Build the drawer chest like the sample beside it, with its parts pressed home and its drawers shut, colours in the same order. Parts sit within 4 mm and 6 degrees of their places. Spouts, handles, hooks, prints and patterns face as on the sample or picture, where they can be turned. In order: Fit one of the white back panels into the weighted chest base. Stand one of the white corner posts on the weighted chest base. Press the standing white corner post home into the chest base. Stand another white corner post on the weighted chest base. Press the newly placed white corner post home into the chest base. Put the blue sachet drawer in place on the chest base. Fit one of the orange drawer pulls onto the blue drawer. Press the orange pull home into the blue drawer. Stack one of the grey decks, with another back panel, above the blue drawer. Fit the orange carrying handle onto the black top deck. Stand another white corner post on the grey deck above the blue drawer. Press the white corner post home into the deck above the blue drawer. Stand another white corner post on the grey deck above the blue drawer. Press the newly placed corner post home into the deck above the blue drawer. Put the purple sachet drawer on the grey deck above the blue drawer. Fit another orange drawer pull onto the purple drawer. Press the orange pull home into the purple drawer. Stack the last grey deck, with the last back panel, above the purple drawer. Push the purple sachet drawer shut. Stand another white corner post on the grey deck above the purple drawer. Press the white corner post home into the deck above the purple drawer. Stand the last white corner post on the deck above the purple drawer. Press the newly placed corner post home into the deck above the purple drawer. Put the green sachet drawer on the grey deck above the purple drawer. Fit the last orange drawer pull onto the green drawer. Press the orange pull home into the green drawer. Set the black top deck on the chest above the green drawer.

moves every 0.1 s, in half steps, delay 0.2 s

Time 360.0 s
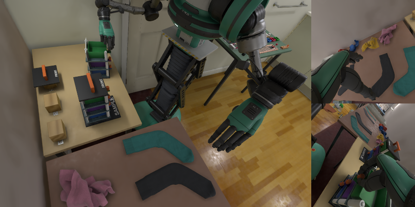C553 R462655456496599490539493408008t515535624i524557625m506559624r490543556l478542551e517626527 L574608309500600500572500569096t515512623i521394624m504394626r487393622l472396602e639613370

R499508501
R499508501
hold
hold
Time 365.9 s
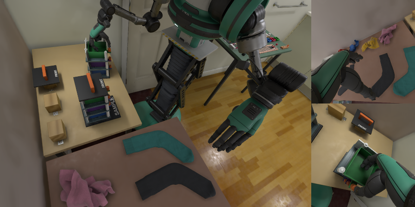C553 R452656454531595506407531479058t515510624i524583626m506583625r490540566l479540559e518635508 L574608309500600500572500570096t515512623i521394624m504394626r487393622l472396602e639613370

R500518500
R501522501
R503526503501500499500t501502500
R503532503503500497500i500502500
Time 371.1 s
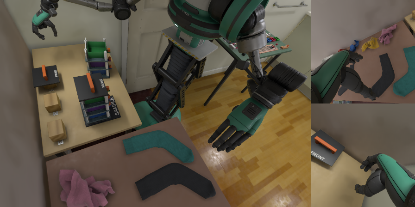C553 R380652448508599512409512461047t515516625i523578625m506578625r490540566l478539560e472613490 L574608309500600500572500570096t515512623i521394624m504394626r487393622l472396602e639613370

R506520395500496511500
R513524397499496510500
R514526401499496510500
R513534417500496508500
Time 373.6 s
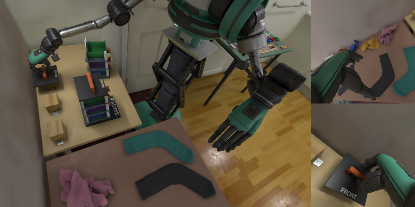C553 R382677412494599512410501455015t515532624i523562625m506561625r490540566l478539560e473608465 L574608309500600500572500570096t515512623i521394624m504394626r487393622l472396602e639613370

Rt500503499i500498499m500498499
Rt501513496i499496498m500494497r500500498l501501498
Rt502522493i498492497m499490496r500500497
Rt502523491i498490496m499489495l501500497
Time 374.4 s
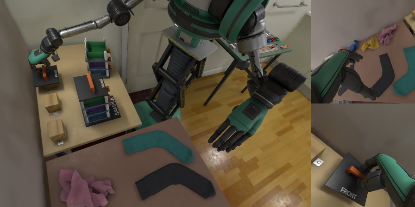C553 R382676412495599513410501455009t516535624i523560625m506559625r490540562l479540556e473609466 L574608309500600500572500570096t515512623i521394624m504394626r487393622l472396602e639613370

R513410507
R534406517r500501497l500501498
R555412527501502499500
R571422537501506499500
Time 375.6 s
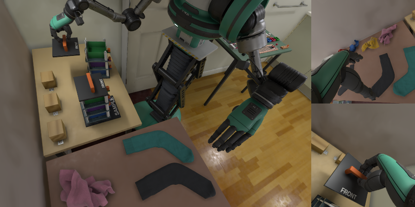C553 R417634433496599513405500468009t515535624i524559625m506559625r490543556l478542551e491628493 L574608309500600500572500569096t515512623i521394624m504394626r487393622l472396602e639613369

R592488558501508499500
R582498551501506499500
R568512542501506499500
R542528525
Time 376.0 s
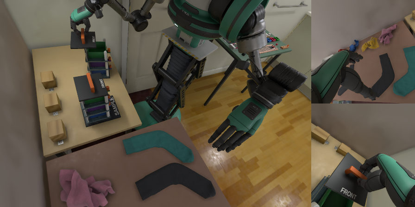C553 R436631447497599514403500475009t515535624i524559625m506559625r490543555l478542551e504632503 L574608309500600500572500569096t515512623i521394624m504394626r487393622l472396602e639613369

R517536511
R503526503
hold
hold
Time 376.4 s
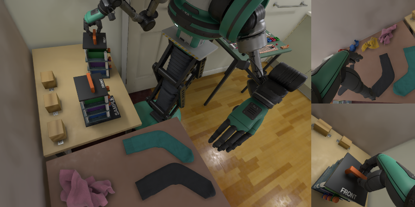C553 R444637451498599514403501477009t515535624i524559625m506559625r490543555l478542551e512633508 L574608309500600500572500570096t515512623i521394624m504394626r487393622l472396602e639613370

hold
R503500500500498503500
R501504501500498506500
R501506501500498506500
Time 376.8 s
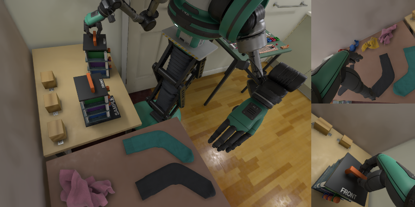C553 R443637451498599514403501477009t515535624i524559625m506559625r490543555l478542551e512633508 L574608309500600500572500569096t515512623i521394624m504394626r487393622l472396602e639613370

R501506501
R500506500
R500510500
R500514500
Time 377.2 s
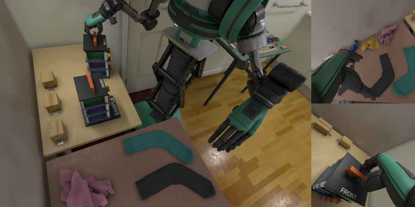C553 R444639452494599514403498476009t515535624i524559625m506559625r490543555l478542551e514633510 L574608309500600500572500570096t515512623i521394624m504394626r487393622l472396602e639613370

R500516503
R500510503
R500504500
R500504500
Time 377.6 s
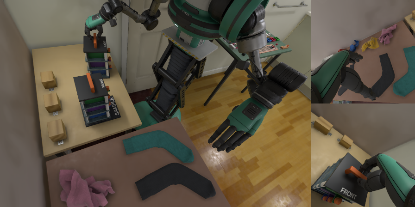C553 R443642452494599514403498476009t515535624i524559625m506559625r490543555l478542551e515633511 L574608309500600500572500570096t515512623i521394624m504394626r487393622l472396602e639613370

hold
Rt502516494i498492497m500491496
R500502500t501506499i499497499m500497499
R500500500t500499500i500501500m500501500
Rt500499500
R500500500t500498500i500502500m500502500
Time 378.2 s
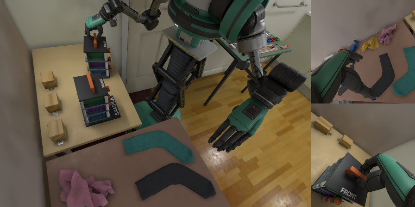C553 R443642452494599514403498476012t515533624i524561625m506560626r490543555l478542551e515633511 L574608309500600500572500570096t515512623i521394624m504394626r487393622l472396602e639613370

Rt500498500i500502500m500502500
Rt500495500i500506500m500506500r500499501l500499501
R500498500t500493500i500507500m500507500r500499502
R500496500r500498506l500499504
R500484500r500499504l500499503
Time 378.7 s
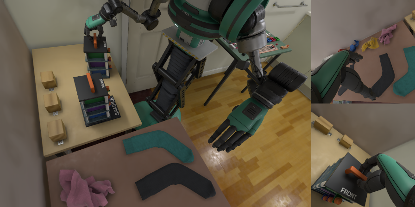C553 R444642452495599514403498476023t515528624i524566625m506566626r490542557l478541551e515633511 L574608309500600500572500570096t515512623i521394624m504394626r487393622l472396602e639613370

R499470501r500497504l501498506
R499464501r500498504l501499504
R500466500l501499504
R500480500 L500500500
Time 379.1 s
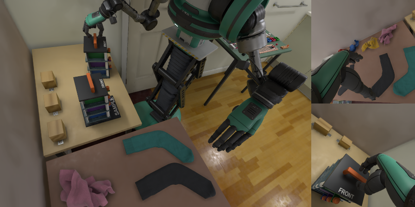C553 R443636452494599514403498476029t515525624i524569625m506569626r490539562l479539557e512633509 L574608309500600500572500570096t515512623i521394624m504394626r487393622l472396602e639613370

Rr500501501
Rr500501501
R501500501r500501501
Rt500497500i500503500m500503500r500501501
R500498500t500491500i500508500m500509500
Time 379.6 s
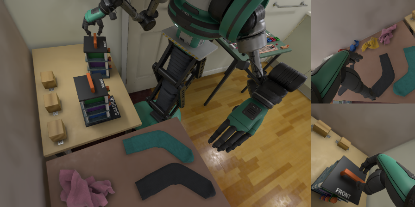C553 R443634452494599514403498476029t515525624i524569625m506569626r490540565l479539559e511633508 L574608309500600500572500570096t515512623i521394624m504394626r487393622l472396602e639613370

Rt500486500i500513500m500514500
R500496500t500484500i500516500m500516500
Rt500483500i500517500m500517500
R500496500t500482500i500517500m500517500
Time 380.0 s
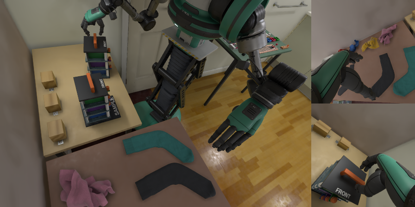C553 R443634452495599514403498476056t515512624i524582625m506583626r490540566l479539559e511633508 L574608309500600500572500570096t515512623i521394624m504394626r487393622l472396602e639613370

R500496500t500483499i500515499m500516499
R500496500
R500496500i500504500
R500496500t500499500i500502500
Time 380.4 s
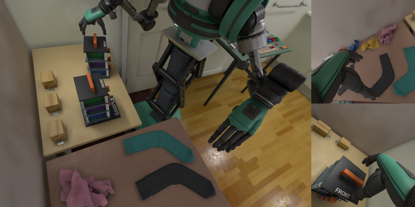C553 R443633452495599514403498476096t515491624i524602625m507603625r490540566l479539559e510633508 L574608309500600500572500570096t515512623i521394624m504394626r487393622l472396602e639613370

R500496500
R500496500
R500496500
R500496500
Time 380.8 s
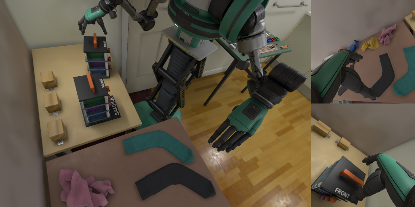C553 R443632452494599514403498476096t515489624i524604625m507604625r490540566l479539559e510633508 L574608309500600500572500570096t515512623i521394624m504394626r487393622l472396602e639613370

R500496500
R500496500
R500496500
R501496501
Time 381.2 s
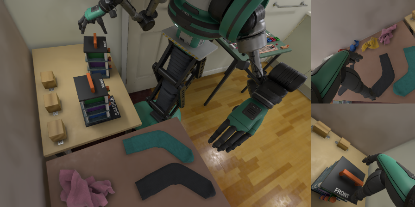C553 R443631452494599514403498476096t515490624i524604625m507604625r490540566l479539559e509633507 L574608309500600500572500570096t515512623i521394624m504394626r487393622l472396602e639613370

R501496501
hold
R500496500
hold
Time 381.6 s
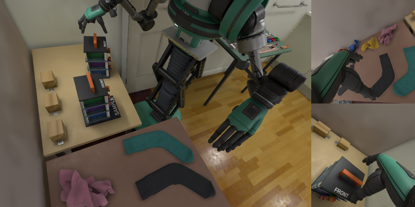C553 R444631452494599514403498476096t515490624i524604625m507604625r490540566l479539559e509633507 L574608309500600500572500570096t515512623i521394624m504394626r487393622l472396602e639613370

hold
hold
R499492484497500503500
R497484466497500506500
R496476448499500510500
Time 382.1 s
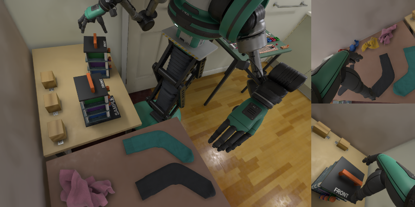C553 R444630452494599514403498476096t515490624i524604625m507604625r490540566l479539559e508633506 L574608309500600500572500569096t515512623i521394624m504394626r487393622l472396602e639613370

R496472434497498511500
R496468425496498513500
R496466422496498513500
R496466425496498513500e463488449
